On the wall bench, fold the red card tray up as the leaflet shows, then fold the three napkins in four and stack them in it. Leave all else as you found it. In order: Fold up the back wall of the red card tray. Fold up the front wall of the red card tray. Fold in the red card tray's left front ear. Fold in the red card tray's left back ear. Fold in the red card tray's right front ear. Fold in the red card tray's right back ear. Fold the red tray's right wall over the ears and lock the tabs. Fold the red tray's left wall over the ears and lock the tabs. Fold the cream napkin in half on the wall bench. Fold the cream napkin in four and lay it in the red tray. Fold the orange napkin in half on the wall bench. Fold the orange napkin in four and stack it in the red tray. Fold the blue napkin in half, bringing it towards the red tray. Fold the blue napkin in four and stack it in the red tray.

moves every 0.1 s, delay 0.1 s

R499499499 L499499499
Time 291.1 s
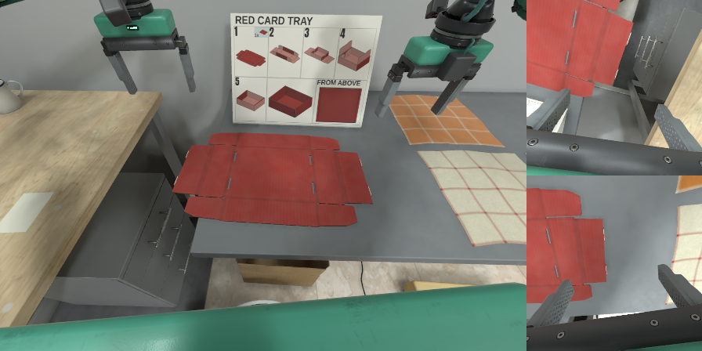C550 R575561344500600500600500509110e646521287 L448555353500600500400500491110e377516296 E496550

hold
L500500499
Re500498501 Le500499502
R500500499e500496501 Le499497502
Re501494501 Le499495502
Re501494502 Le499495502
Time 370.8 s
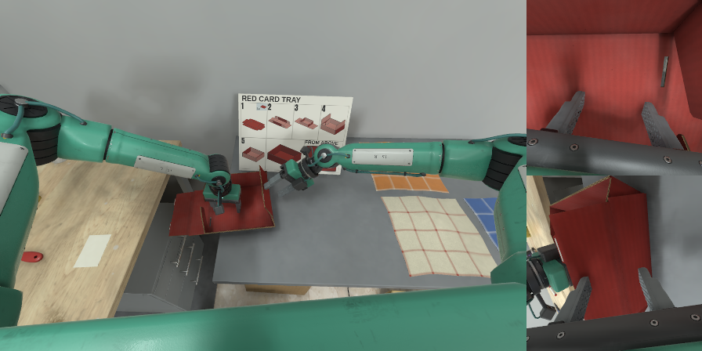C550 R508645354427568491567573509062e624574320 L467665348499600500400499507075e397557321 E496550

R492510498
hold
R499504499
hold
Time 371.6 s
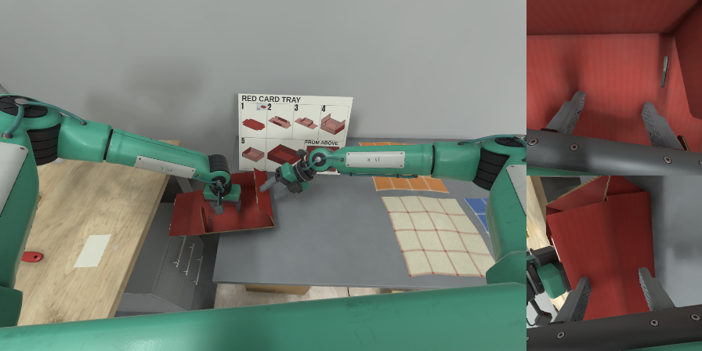C550 R505647354429570491569572509058e621574322 L467665348499600500400499507075e397557321 E496550

R499507499501499492500
R499507499501500491500e485482513
R498507499501500490496
R498507500501500489500
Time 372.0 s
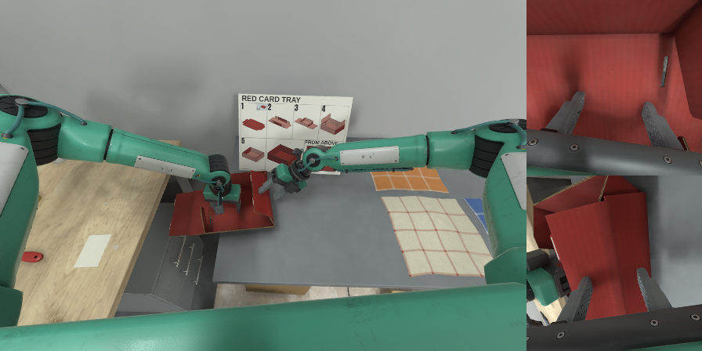C550 R504649354436576492576565511055e618569325 L467665348499600500400499507075e397557321 E496550

R499507499501500489500
R500506500500500492500
R501504500500500496500
hold
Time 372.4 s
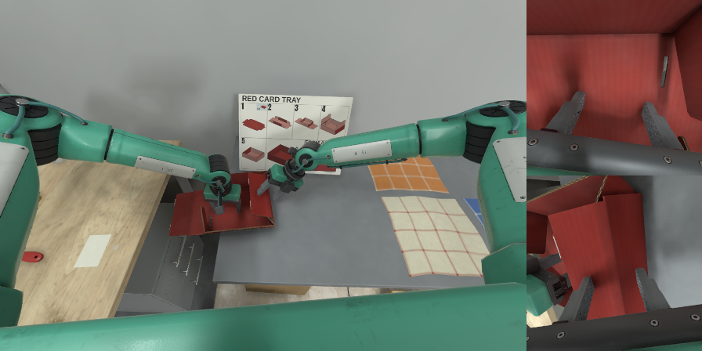C550 R504650354444583493582556511055e611562330 L468665348499600500400499507075e397557321 E496550

hold
R502503499499500502500
R502501499499500506503
R502500499499500508500 L499507498
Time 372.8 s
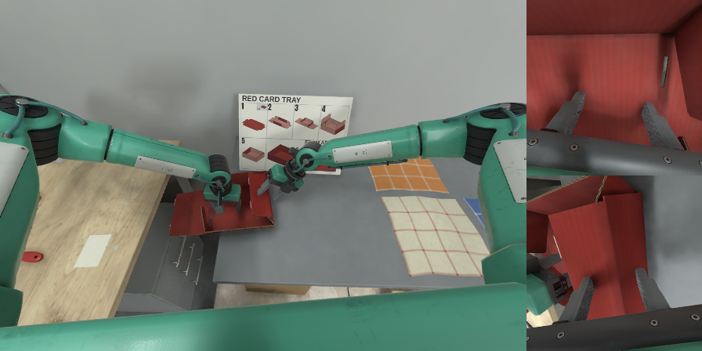C550 R504650354441580492579560511058e614565328 L468665347499600500400499507075e397557321 E496550

R502499500499500509500
R502498500498500510500
R503497500498501510504
R503497500499501510500
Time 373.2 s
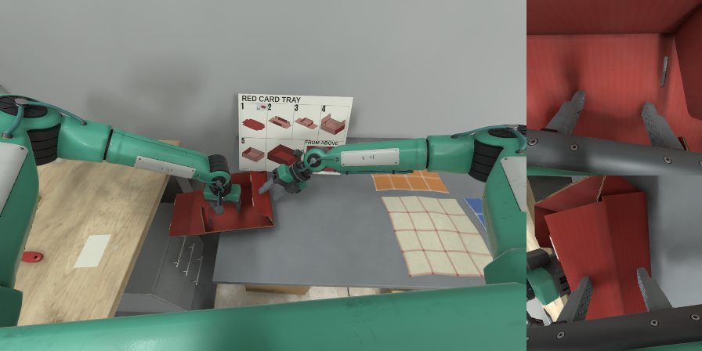C550 R505649354430571490570571509062e620574323 L467665347499600500400499507075e397557321 E496550

R502497500499500509500
hold
hold
hold
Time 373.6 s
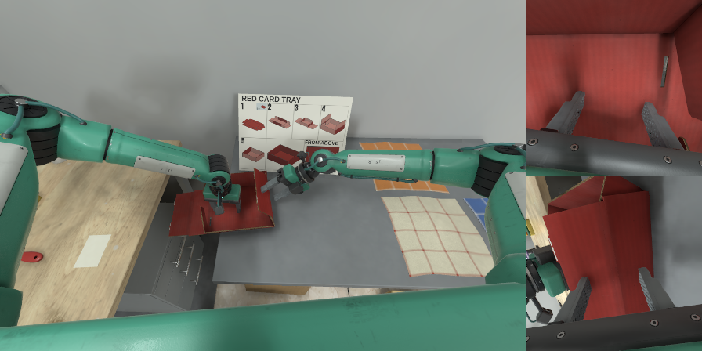C550 R506648354424565489564576509062e623579319 L467665347499600500400499507075e397557321 E496550

R508496501
R518493502501501498497
R525493503e515488491
R526495502500500497500e513492491
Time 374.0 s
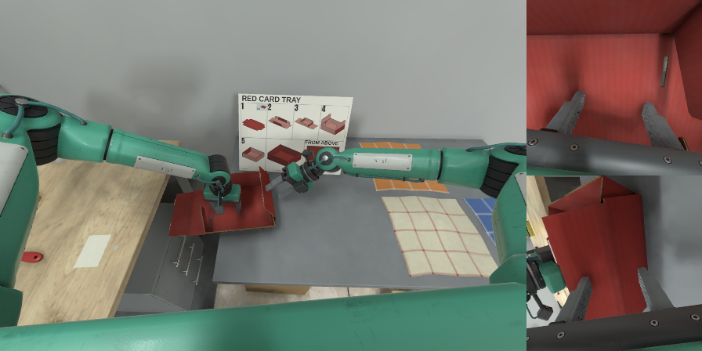C550 R512646355425566491565575509059e627576317 L467665347499600500400499507075e397557321 E496550

R528499503e513497489
R530502503500500497500e513498488
R531506503e512500488
R528509503500500498500e510500490
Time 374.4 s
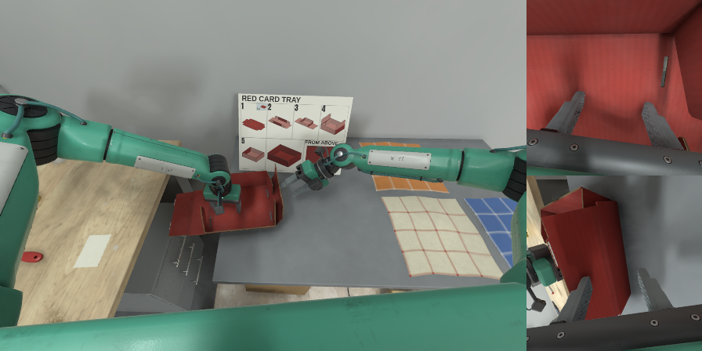C550 R524647356428568491568573509059e634574311 L467665347499600500400499507075e397557321 E496550

R524511503500500498500e508503491
R519510502e505505493 L499506498
R511507501e503503496 L500498499
L500489499
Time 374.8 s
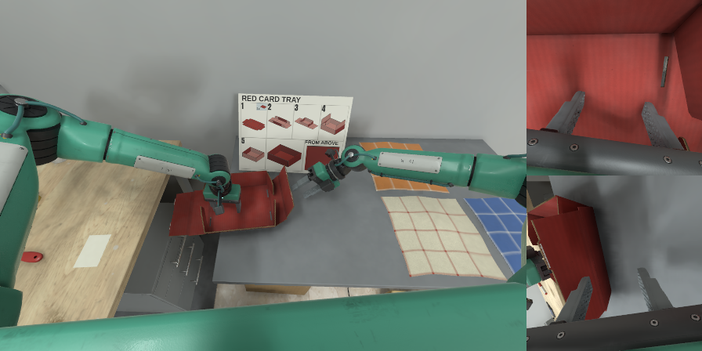C550 R533651357429569491569572509059e637575308 L467665347499600500400499507076e397557320 E496550

R499499499 L501480500
L501476498500502500503
L503478494500508499500
L505482489500514498505
